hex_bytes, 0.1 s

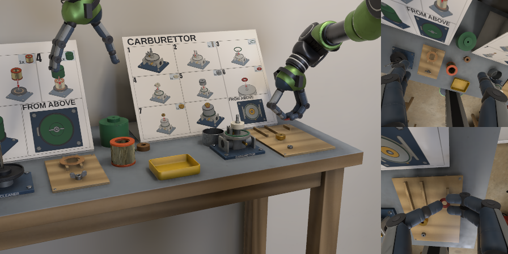R 266 389 1262, -7 100 -4, 91 8 41, 5, tips 0 -12 129, 12 11 130, -12 11 130. L -245 184 1075, -2 100 3, 82 0 57, 126, tips 0 75 145, 12 -74 147, -12 -74 147. Base. Camera 423, 0 31 95, 100 1 0

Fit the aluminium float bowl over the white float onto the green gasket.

800800800800800800FB0800800800800800800800800800800800800800800800000800800800800800800800800800800800800
